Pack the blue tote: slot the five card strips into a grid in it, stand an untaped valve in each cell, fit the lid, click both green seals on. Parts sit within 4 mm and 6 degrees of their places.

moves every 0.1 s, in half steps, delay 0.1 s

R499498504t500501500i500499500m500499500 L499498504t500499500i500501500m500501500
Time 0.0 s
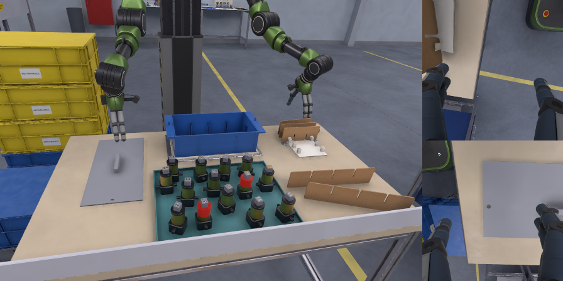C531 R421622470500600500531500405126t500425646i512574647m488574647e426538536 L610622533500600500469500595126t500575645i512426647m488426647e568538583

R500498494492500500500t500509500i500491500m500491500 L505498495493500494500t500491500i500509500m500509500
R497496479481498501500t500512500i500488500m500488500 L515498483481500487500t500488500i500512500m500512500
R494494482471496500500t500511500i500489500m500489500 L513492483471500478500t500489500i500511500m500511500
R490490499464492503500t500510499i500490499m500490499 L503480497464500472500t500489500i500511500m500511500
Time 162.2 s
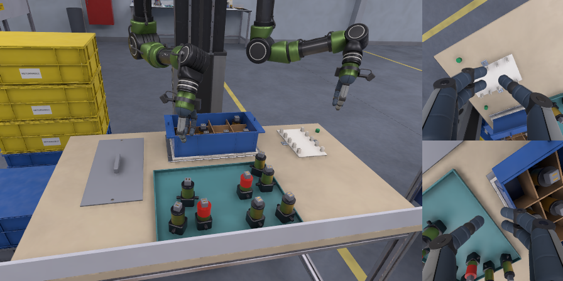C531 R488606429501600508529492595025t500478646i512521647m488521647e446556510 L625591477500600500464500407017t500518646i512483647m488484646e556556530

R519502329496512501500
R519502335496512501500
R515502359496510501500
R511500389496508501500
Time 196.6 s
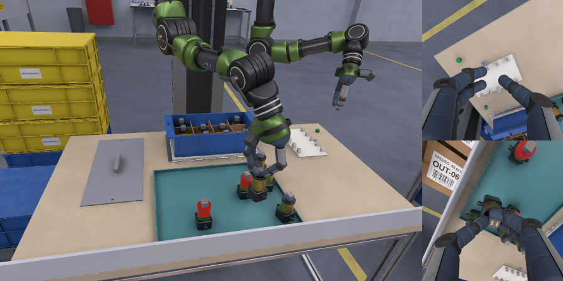C531 R535591382497600503421496561005t500487644i512503644m488515647e475539465 L625591477500600500464500407017t500518646i512483647m488484646e556556530

R440474660501444502500t500513494m500484493
R439490666504440501500
R440494668504438501500
R440496668503438503500
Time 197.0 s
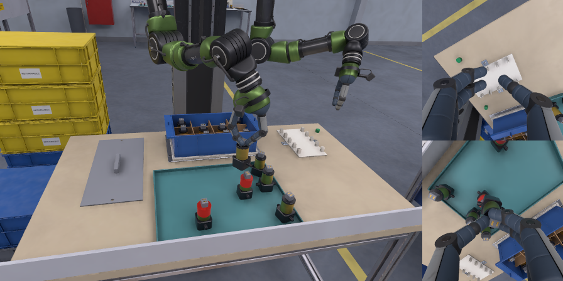C531 R527588404496600502407495538004t500488644i512502644m488515646e467547478 L625591477500600500464500407017t500518646i512483647m488484646e556556530

R440496668501438502500
R440498668501440502500i500495499m500483493
R440498668503440503500
R440498670503440503500
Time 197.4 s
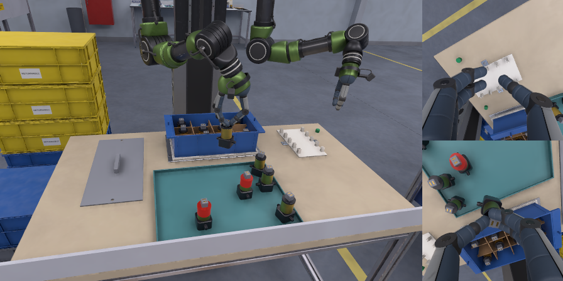C531 R518587430494600500400494505004t500488644i512502645m488515646e456554496 L625591477500600500464500407017t500518646i512483647m488484646e556556530

R440496668503438503500
R440496668501438502500
R440498668502440501500
R441500666501440502500
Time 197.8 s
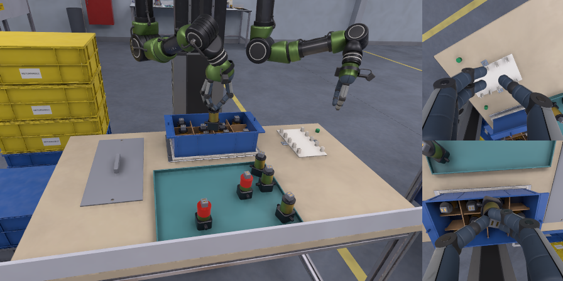C531 R508587457492600498404492473003t500488644i512502645m488515646e443555513 L625591477500600500464500407017t500518646i512483647m488484646e556556530

R445506651502446501500
R454512624501456502500
R468516587502470501500
R483512549502482501500
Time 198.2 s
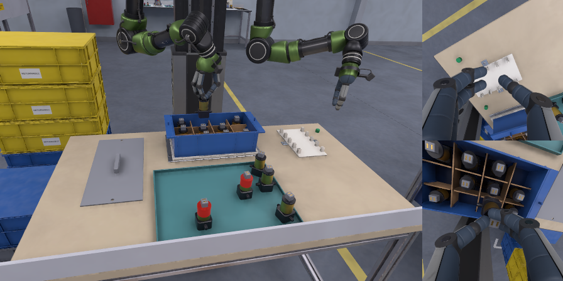C531 R500588481492600496417491446003t500488644i512502645m488515647e425552527 L625590477500600500464500407017t500518646i512483647m488484646e556556530

hold
hold
Ri500497498m500482492
hold
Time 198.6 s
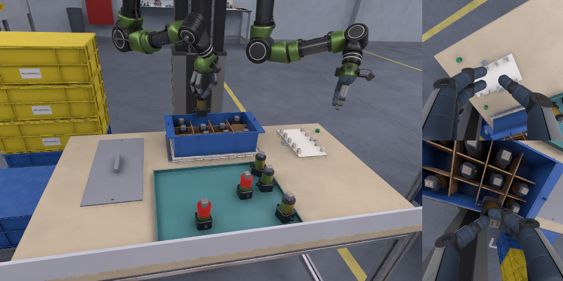C531 R499589483492600496419492442003t500488644i512502645m488515646e423551528 L625591477500600500464500407017t500518646i512483647m488484646e556556530

hold
hold
R498500501
R499502502
hold
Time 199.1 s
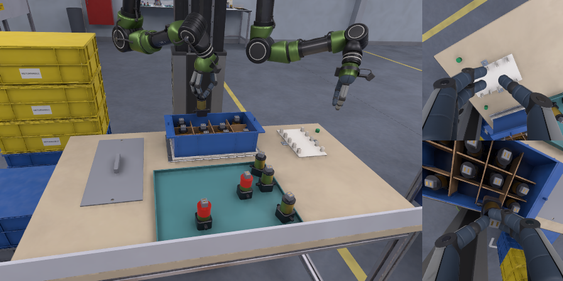C531 R499589483492600496419492442004t500488644i512502645m488515646e423551528 L625590477500600500464500407017t500518646i512483647m488484646e556556530

hold
hold
hold
R498516499499506502500
R496536499501510502500
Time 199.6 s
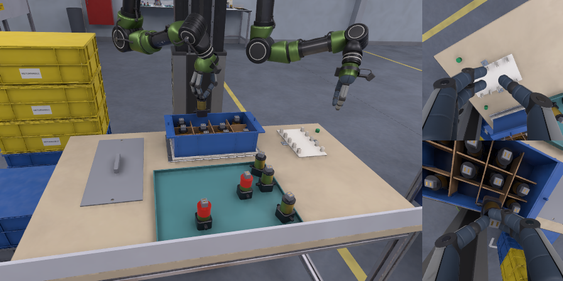C531 R499590483492600496418492443004t500488644i512502645m488515646e423551528 L625590477500600500464500407017t500518646i512483647m488484646e556556530

R496558499501510502500i500498500
R498572499
R498580499
R498582501
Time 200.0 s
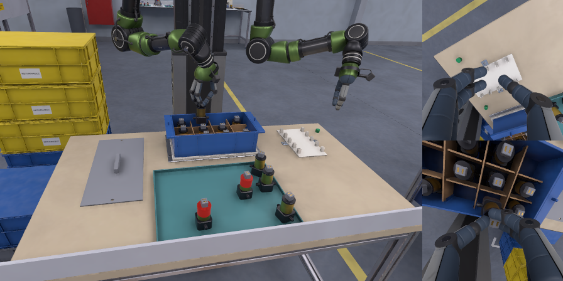C531 R499598483491600498416491446004t500488644i512503645m488515646e423551529 L625590477500600500464500407017t500518646i512483647m488484646e556556530

R498576501
R498566501498500499500
R498550501i500497499m500481491
R498536501
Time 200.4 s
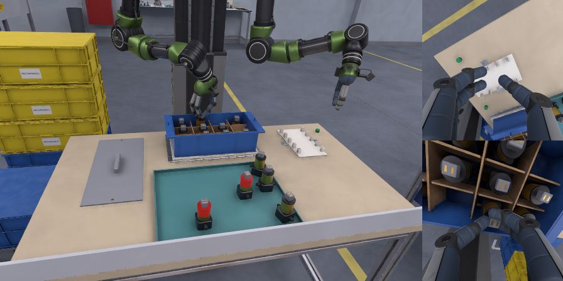C531 R499611483491600497416491446004t500488644i512503645m488515646e422550529 L625590477500600500464500407017t500518646i512483647m488484646e556556530

hold
R499508502
hold
hold
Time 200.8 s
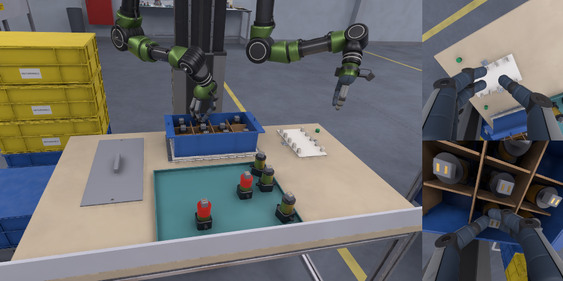C531 R499614483491600497416491447003t500488644i512502645m488514646e422550529 L625590477500600500464500407017t500518646i512483647m488484646e556556530

Rt500509496i500499499m500485494
Rt500503499m500495498
Rt500499500i500501500m500501500
Rt500498500i500502500m500502500
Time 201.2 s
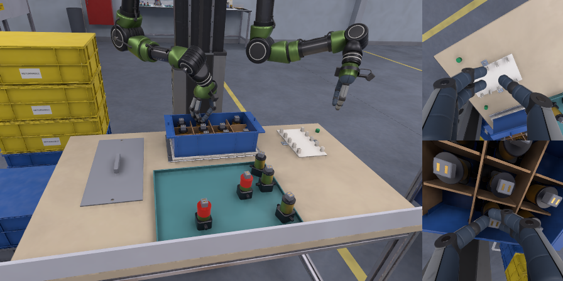C531 R499614483491600497416491447005t500487644i512503645m488516647e422550529 L625590477500600500464500407017t500518646i512483647m488484646e556556530

Rt500497500i500504501m500503500
Rt500496500i500505501m500503500
Rt500493501i500517501m500506500
Rt500495501i500515501m500504500
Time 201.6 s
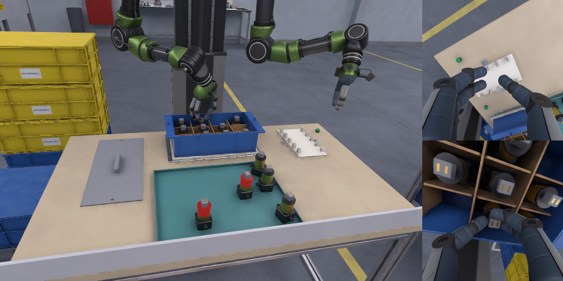C531 R499614483491600497416491447015t500482644i512509646m488520647e422550529 L625590477500600500464500407017t500518646i512483647m488484646e556556530

Rm500501500
hold
hold
hold
R500478500
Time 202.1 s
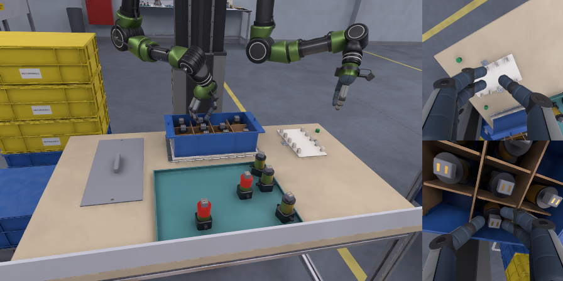C531 R499614483491600497416491447024t500479645i512520647m488521647e422550529 L625590477500600500464500407017t500518646i512483647m488484646e556556530

R505456491500504500500
R524444459501514496500
R544448421503528495500
R564466387504538493500
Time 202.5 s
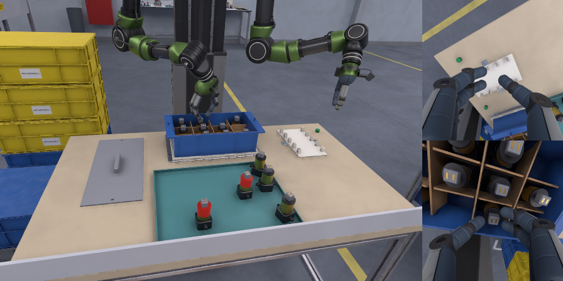C531 R502607478492600498413492452024t500479645i512520647m488521647e426552528 L625590477500600500464500407017t500518646i512483647m488484646e556556530

R574484371505544491500
R579496362503546490500
R579500360501548490500
R579500360501548490500
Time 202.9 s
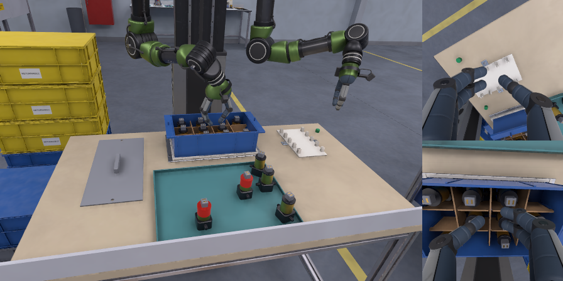C531 R514605457497600502403497474024t500479645i512520647m488521647e441555515 L625591477500600500464500407017t500518646i512483647m488484646e556556530

R579500362499548489500
R579502362499548489500
R579502362497548489500
R579502362497548489500
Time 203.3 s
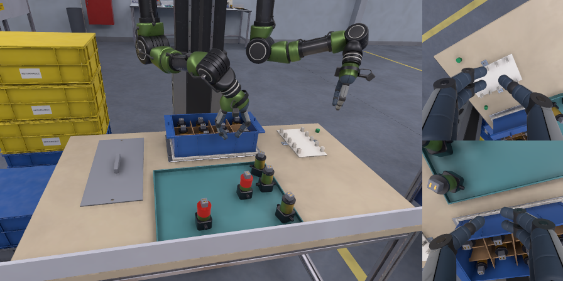C531 R527606435503600503400503500024t500479645i512520647m488521647e454555501 L625591477500600500464500407017t500518646i512483647m488484646e556556530

R579502362497548489500
R579502362495548488500
R579502362495548488500
R578502364492548490500
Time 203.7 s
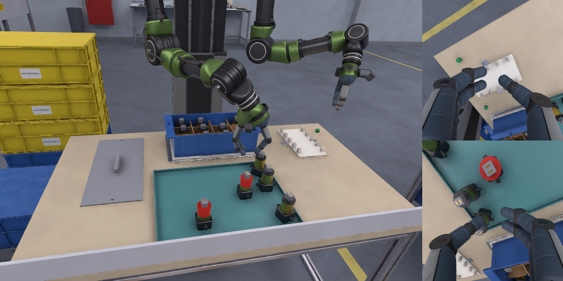C531 R538606415508600501403508523024t500479645i512520647m488521647e462552489 L625591477500600500464500407017t500518646i512483647m488484646e556556530

R578502364492548490500
R578502365492548490500
R574502371492546490500
R563500389494540492500
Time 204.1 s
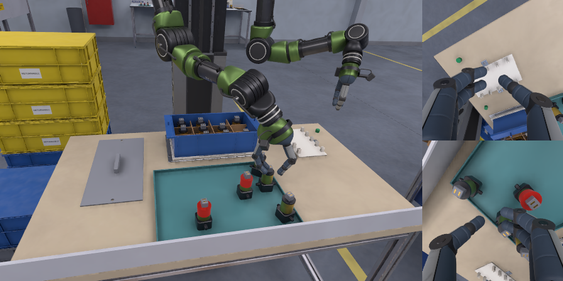C531 R553607390513599495415514550024t500479645i512520647m488521647e478540470 L625591477500600500464500407017t500518646i512483647m488484646e556556530

R550500414493532494500
R530498448
hold
hold
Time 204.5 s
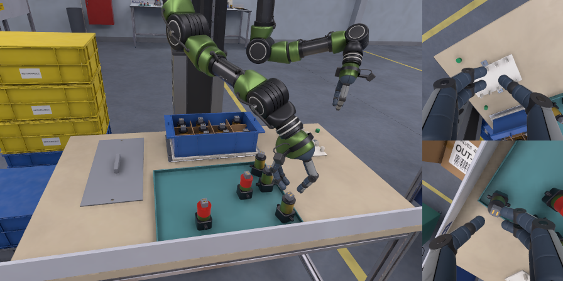C531 R559607379514599491423517561024t500479645i512520647m488521647e485532461 L626591477500600500464500407017t500518646i512483647m488484646e556556530

hold
hold
hold
R498510501500502500500
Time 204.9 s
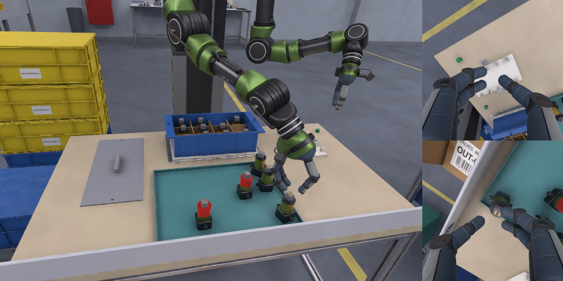C531 R560607379514598490423518561024t500479645i512520647m488521647e486530460 L625591477500600500464500407017t500518646i512483647m488484646e556556530

R498522501500504500500
R497532503500506500500
R497534503
R497532503
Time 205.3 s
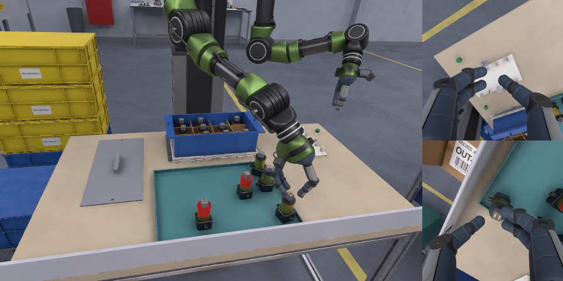C531 R560612379514598490424517563024t500479645i512520647m488521647e487528458 L625591477500600500464500407017t500518646i512483647m488484646e556556530

R498524501
R497516503
hold
hold
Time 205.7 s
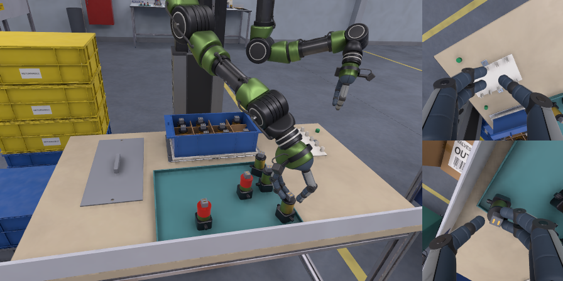C531 R560614378514598489425518563024t500479645i512520646m488520646e489526456 L625590477500600500464500407017t500518646i512483647m488484646e556556530

hold
hold
Rt500504501i500497501m500496501
hold
Ri500496501
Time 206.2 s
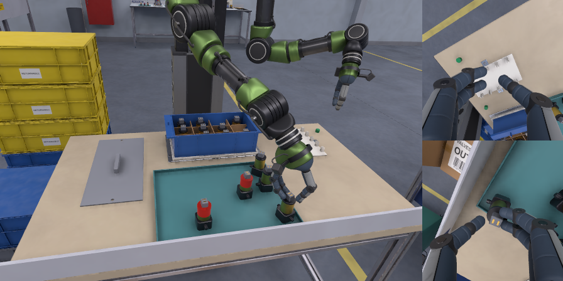C531 R560615378514598490425517563020t500481645i512518646m488518646e490525456 L625591477500600500464500407017t500518646i512483647m488484646e556556530

Rt500505500i500496501m500503501
Rt500506499i500496500m500504500
Ri500495500
Rt500500499i500495500
